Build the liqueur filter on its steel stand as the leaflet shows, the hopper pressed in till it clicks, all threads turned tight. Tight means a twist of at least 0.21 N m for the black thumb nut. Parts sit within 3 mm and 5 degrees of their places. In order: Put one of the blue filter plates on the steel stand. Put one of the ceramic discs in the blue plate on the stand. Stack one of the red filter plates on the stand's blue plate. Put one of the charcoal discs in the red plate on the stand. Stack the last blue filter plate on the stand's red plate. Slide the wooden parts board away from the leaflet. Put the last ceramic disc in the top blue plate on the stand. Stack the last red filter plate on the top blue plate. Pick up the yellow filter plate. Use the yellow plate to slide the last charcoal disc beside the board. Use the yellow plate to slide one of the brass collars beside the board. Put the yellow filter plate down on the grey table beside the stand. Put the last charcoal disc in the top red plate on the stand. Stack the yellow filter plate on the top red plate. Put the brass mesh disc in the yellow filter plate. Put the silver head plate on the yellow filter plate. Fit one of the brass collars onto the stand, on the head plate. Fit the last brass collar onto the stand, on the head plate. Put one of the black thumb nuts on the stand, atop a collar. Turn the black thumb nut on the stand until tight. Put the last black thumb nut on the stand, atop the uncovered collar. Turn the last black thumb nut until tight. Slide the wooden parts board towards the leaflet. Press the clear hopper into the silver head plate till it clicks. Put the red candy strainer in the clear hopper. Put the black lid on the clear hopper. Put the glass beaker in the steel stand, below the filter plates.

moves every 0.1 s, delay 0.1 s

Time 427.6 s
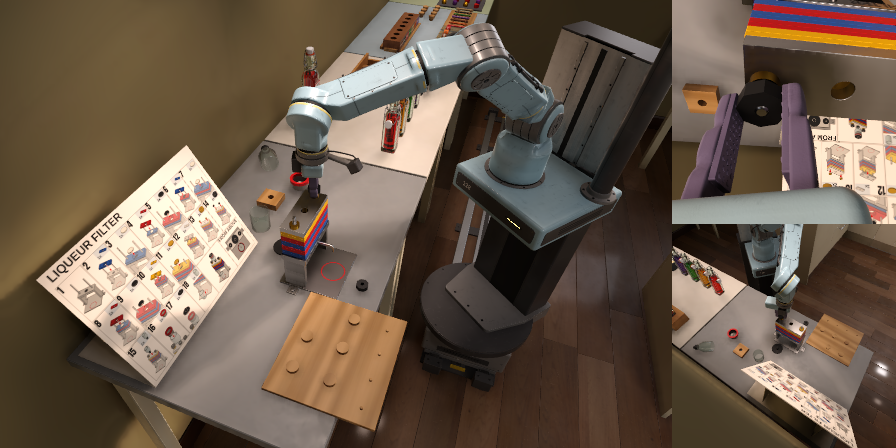C545 R488664439501600499496499400027e565591452

R493500505501560501500
R494499506501559501500
R495499507501561501500
R497499508501561501500
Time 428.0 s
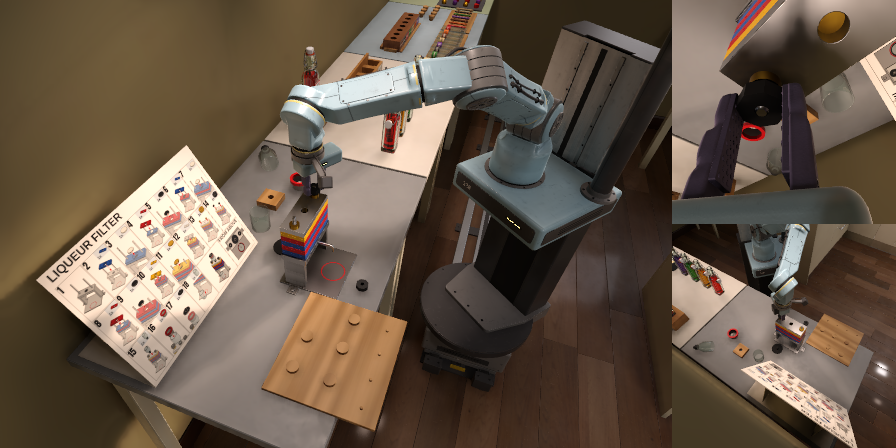C545 R485664440500600499414500449027e565598445

R498499508501561501500e502518484
R500499508501560501500e503519483
R502499508501561501500e503519484
R503499507501560501500e504519484
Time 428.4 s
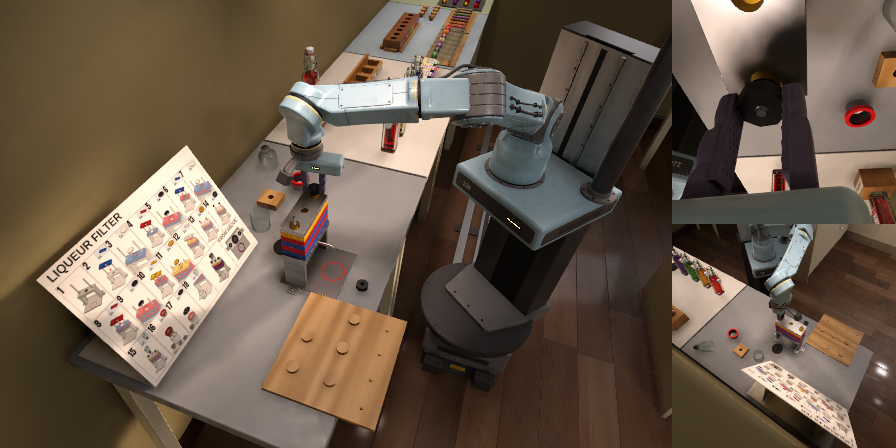C545 R485664443501600499406501535027e565605439

R504499506502560501500
R505499504502560501500
R506499503501561501500
R507499501501561501500
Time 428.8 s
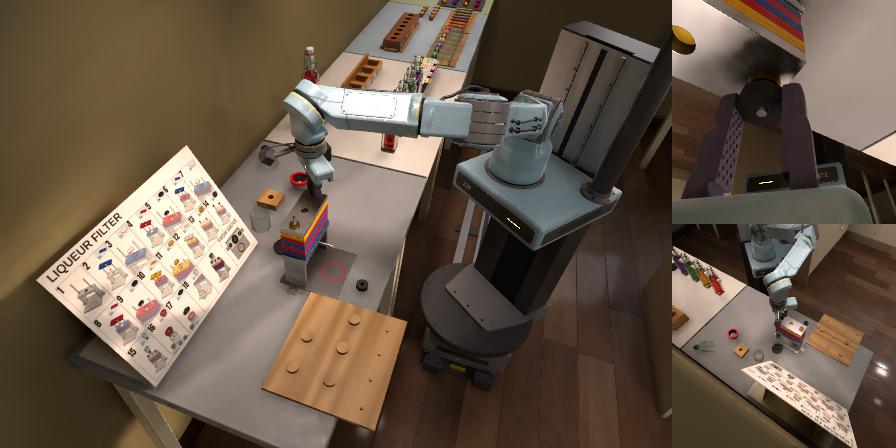C545 R486664445501600499457501590027e567613433

R506498500501559501500
R506498498501559501500e503530486
R505498497502557501500e502530488
R503498497502540501500
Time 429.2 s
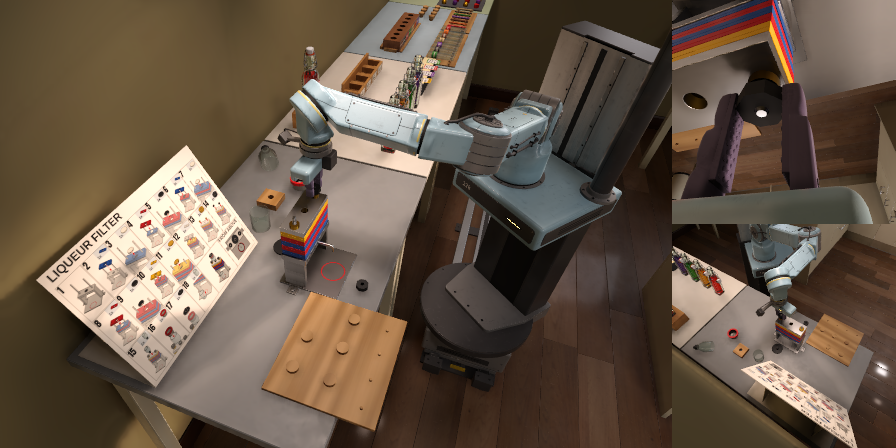C545 R490664445501600499554501584027e568623427

R501498499501516501500
hold
hold
R500499500501500500510
R500499500501500500508e499506499
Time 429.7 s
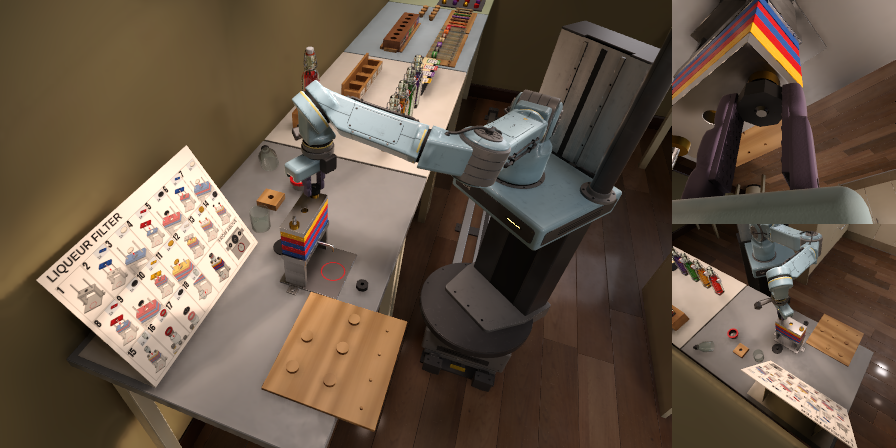C545 R490664444500600500573500569027e568628425

R501499501e500509498
R501500502500497501500e501506498
R500500503500487500500e502498500
R498500503500475500500
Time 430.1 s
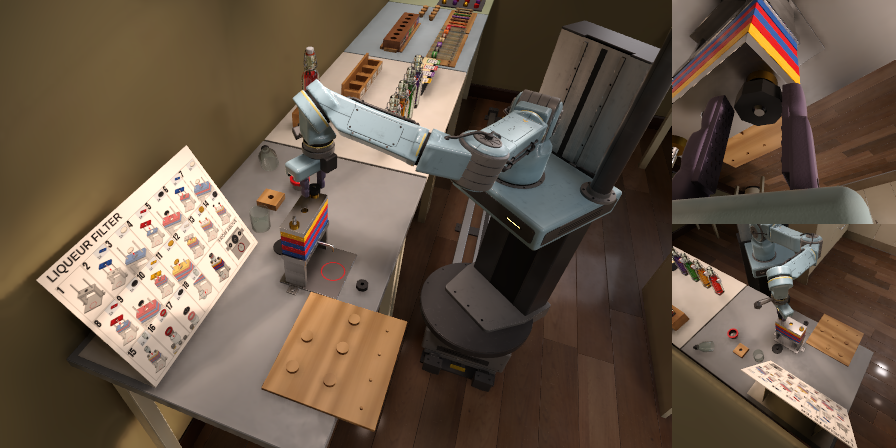C545 R490664445500600500572500570035e568631425

R495500503500460499500e501477507
R493500503500447499500
R492499502500442499500
R492500501500442499500
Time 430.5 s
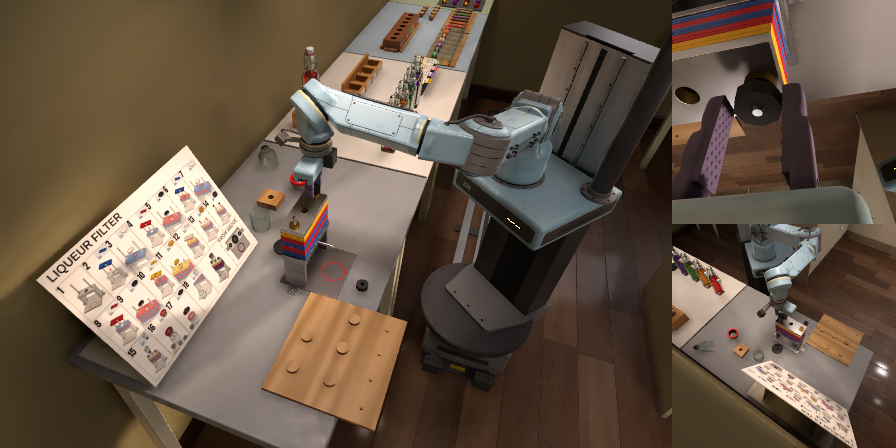C545 R489664446500600500523500597035e568622428

R492500498500442499500
R492500497500441500500
R493500495500441500500e496483513
R495500493500442499500e496485513
